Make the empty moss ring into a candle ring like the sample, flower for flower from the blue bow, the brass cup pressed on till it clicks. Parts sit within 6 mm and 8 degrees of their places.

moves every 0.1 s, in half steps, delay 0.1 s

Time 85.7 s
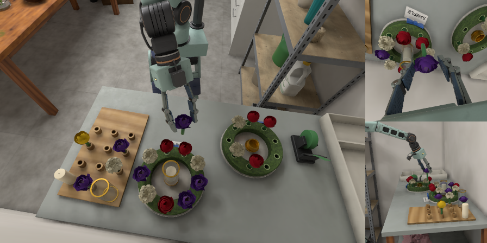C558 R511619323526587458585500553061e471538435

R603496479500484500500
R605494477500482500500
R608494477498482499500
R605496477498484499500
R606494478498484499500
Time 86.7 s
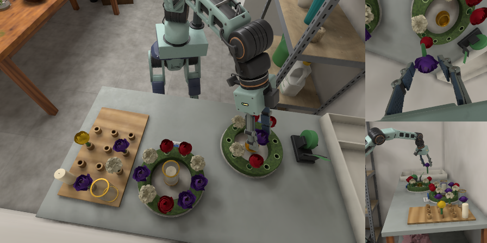C558 R568617311538587468565500576061e495555408

R566524485497492500500e546540474
R559532487498492499500
R550542488498492499500
R539548492498494499500
R532552493498494499500
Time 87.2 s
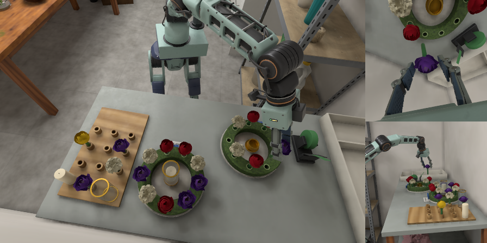C558 R585625307540587471558500581061e508567400

R524560494500494500500
R515564495500494500500
R507554498498496499500
R503538500498498499500
R500518500500498500500
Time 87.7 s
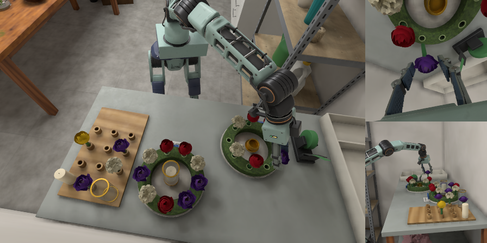C558 R591639306542587473554500584061e511575396

R500508500
hold
hold
R500512500
R500528500
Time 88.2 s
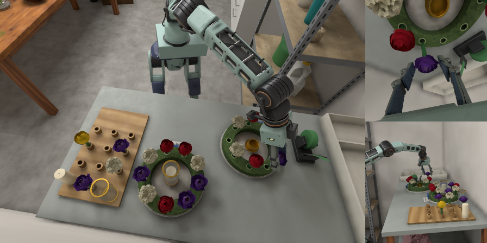C558 R591643306542586473553500585061e511576396

R500538500
R499540502
R499536502500502500500
R498526499
R500512500
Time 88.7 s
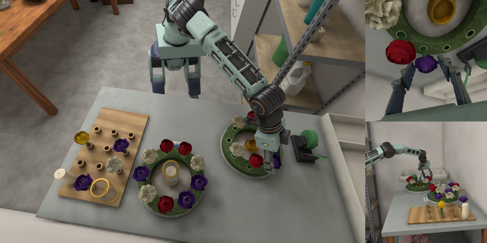C558 R591653306542587473554500584061e510579394

hold
hold
R500502500500500500508
hold
hold
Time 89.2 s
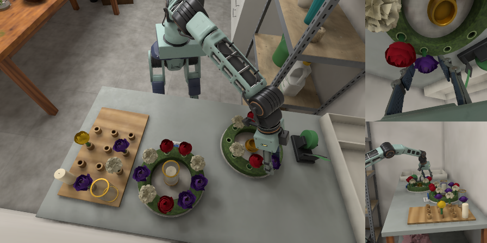C558 R591654306542587473554501584066e510579394

hold
hold
hold
R500476500
R498454499
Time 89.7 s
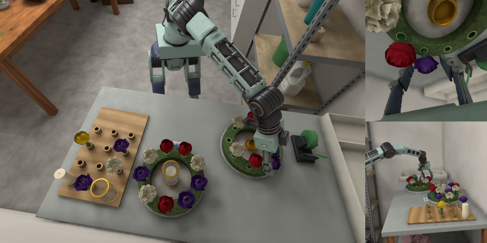C558 R591654306542587473554500584070e510579394

R490442499
R479450497
R463452494501502498500
R451458495
R438466492500504497500
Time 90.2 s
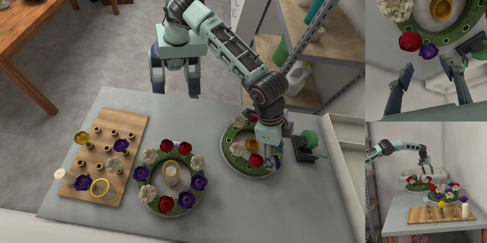C558 R585640305542586473555500584069e507573396

R428474491498506499503e441476510
R414478489497506497500e431476512
R407484488498506496500
R397490487498508496500
R397494487498508496500
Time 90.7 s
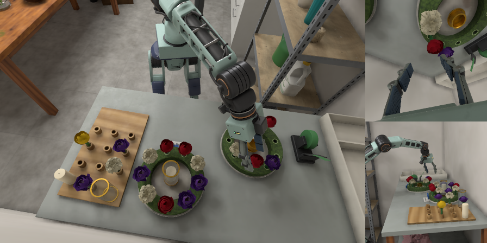C558 R563633302543585468559500581072e491566400

R393496486498510496500
R393496486497510495500
R391498488495510496500
R391496488495510496500
R393496486498510496500
